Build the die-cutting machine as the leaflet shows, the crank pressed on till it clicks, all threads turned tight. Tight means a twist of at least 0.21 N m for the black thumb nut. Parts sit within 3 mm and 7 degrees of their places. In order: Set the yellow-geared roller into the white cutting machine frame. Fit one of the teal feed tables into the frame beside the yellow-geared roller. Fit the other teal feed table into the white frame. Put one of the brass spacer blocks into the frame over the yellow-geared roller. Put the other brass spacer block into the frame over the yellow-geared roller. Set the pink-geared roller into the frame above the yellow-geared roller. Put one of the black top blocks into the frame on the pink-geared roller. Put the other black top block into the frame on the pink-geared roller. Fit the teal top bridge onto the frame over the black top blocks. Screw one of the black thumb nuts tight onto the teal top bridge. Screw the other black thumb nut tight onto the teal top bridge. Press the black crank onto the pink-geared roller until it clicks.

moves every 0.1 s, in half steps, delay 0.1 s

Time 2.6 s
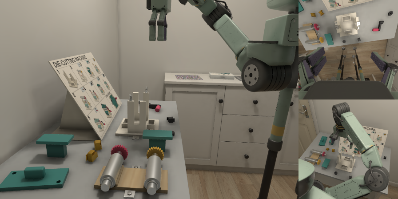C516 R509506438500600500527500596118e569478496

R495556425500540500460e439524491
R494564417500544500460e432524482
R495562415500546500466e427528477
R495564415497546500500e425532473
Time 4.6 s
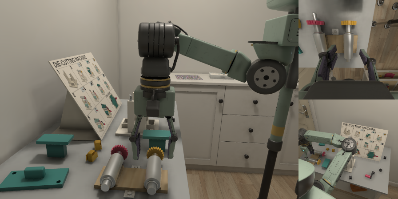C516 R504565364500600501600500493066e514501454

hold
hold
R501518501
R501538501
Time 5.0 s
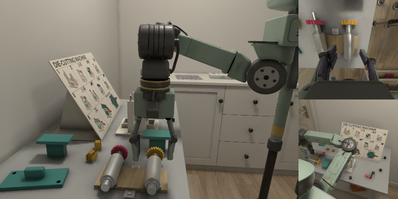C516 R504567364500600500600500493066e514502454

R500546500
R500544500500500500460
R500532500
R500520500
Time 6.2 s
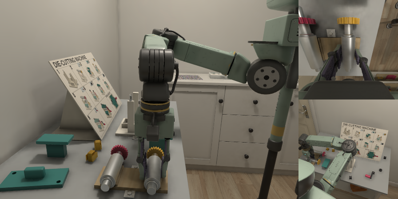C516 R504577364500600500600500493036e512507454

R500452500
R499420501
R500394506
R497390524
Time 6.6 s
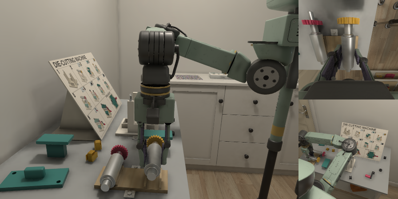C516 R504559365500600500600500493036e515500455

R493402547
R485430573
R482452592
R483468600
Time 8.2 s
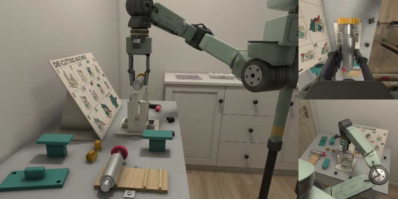C516 R491541442500600499600500492036e555502503

R500524506e503512505
R501510499e499506501
R499504499e499498499
R500500500
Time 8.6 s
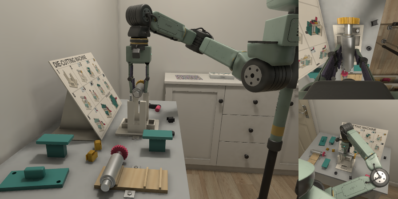C516 R491546443500600500600500492036e556505503

hold
hold
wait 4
R501492499
hold
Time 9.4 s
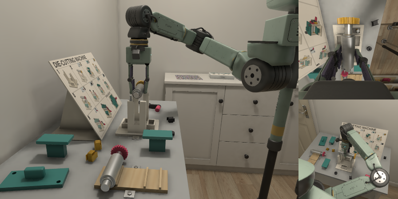C516 R491546443500600500600500492036e556504504

hold
hold
R501500499503498500500
R501508499
R501512499
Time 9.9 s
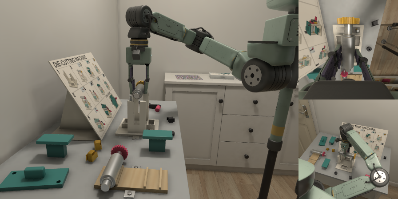C516 R491547443500600501600500493036e555505503

R503516500
R501526501
R500534500
R500540500
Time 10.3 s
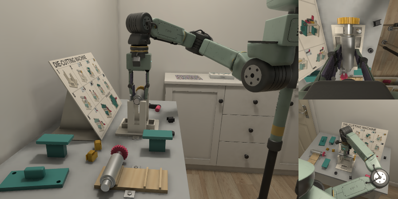C516 R491554443500600501600500493036e555508504

R501540499
R501540499
R501540501
R501536501
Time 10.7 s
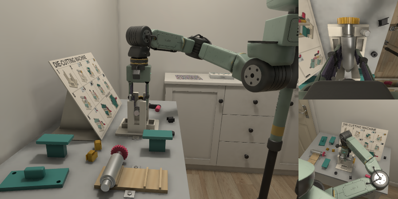C516 R491566443500600501600500493036e555513506

R500528500
R501518499
R501508499
R500500500
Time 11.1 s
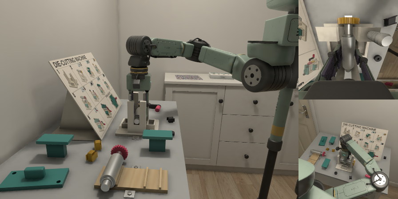C516 R492570443500600501600500493036e555516506

hold
hold
R501500501500500500515
hold
hold
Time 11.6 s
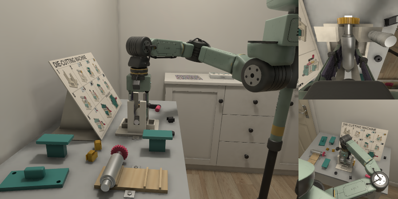C516 R492570443500600501600500493042e555516506

hold
hold
hold
R500490500
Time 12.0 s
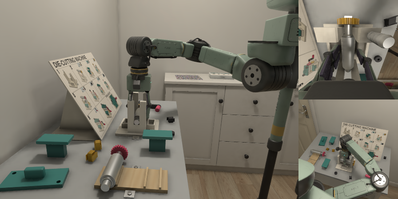C516 R492570443500600501600500493051e555516506

R500470500
R500450500
R499438499
R500434500
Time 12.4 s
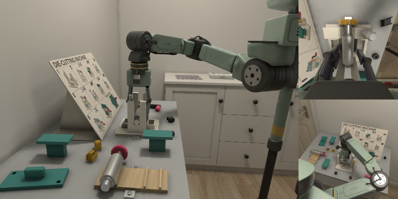C516 R492561443500600501600500493051e555511505

R500432500
R499432499499500499540
R498434496499500499540
R494438486500500500540
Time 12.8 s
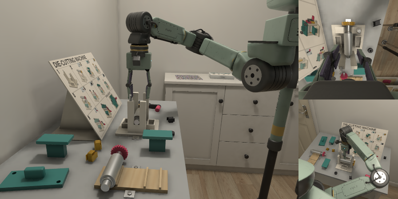C516 R491547443500600500600500493053e555504503

R484446470500500500540
R472468448500498500540
R461502430500498500540
R452524422500498500536
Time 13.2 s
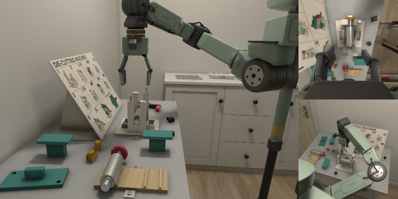C516 R486539432500600500600500494089e546499495

R440534420
R435534428
R427534434499498501500
R419532438
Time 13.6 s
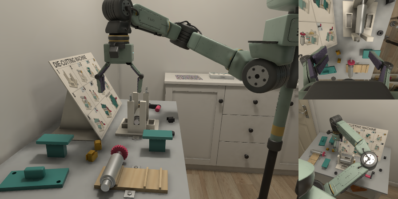C516 R474545418501600500600499495117e530500482

R416530444500498503500
R412528448500498503500
R408528450
R408528452499498501500
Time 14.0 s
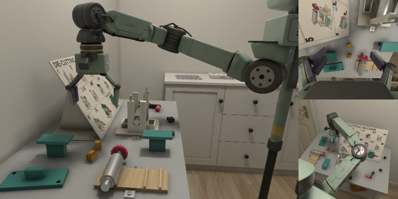C516 R455551405501600500600499496116e517504464

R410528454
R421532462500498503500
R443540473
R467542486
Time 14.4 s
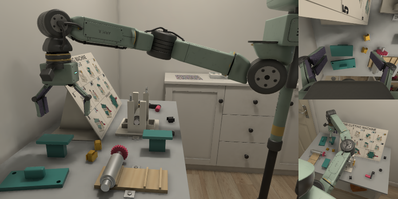C516 R437558396502600500600498498116e509510446

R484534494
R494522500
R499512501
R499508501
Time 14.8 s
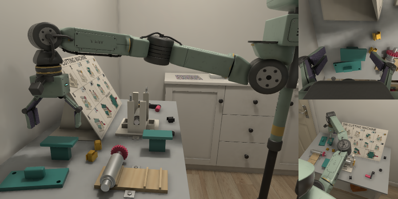C516 R434564395501600500600499498116e508512445

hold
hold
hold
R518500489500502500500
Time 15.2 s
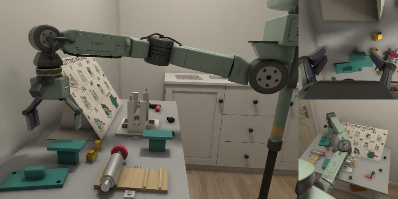C516 R434565394500600500600500497116e508513445

R534500477
R542498468500502500500
R541498470500504500500
R534500474
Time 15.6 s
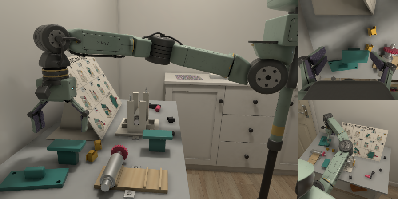C516 R442565389500600500600500495116e510511448

R523500483
R512500492
R507500495
hold
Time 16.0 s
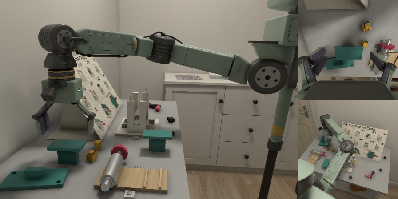C516 R446565386500600500600500495116e510511449

R501500499500502500500
hold
hold
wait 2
R500512500
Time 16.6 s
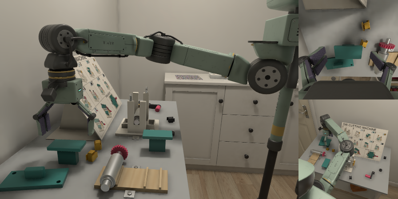C516 R446565386500600500600500494116e510511449

R500524500
R500528500
R500524500500500500464
R500518500
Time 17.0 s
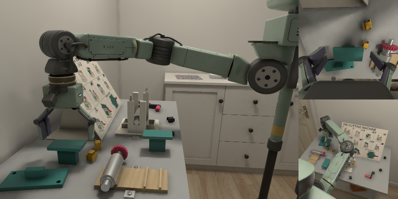C516 R446569386500600500600500494116e509514450

R500510500
R500504500
hold
hold
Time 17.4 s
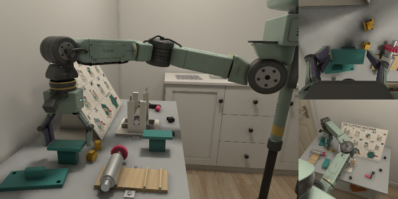C516 R446571386500600500600500494090e509514450

hold
hold
hold
R501478501
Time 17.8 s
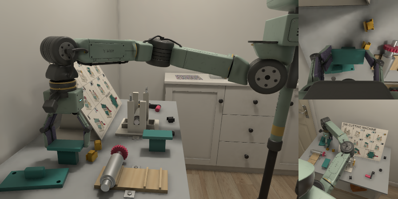C516 R446571386500600500600500494090e509514450

R504456504500498500500
R511444521500484500500
R522446541500468500500
R533446565499452499500
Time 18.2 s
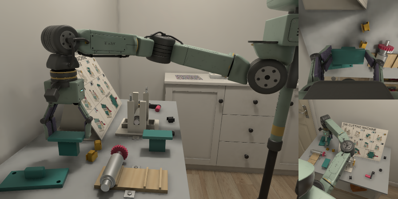C516 R449561391499600500600501507089e512509455

R541450580500440497500
R544452585501436499500
R544454585501434499500
R544452585501434499500
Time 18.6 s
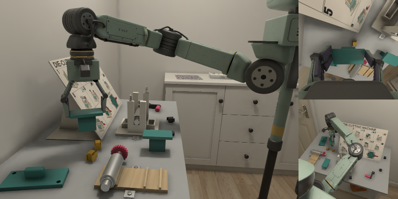C516 R457551406499600500589501546089e521505472

R546452587501434499500
R546452587500434497500e556484564
R544454585500434497500e560474556
R540460579501432499500
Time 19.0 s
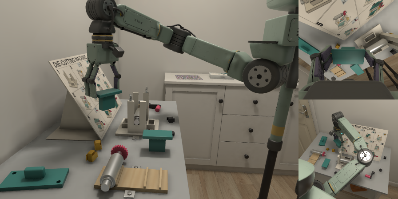C516 R467541425500600500555500584089e534501486

R536474570500434500500e552488544
R532500563501446499500e553490542
R528528555501462499500e545510540
R519566536499480499500e529532534
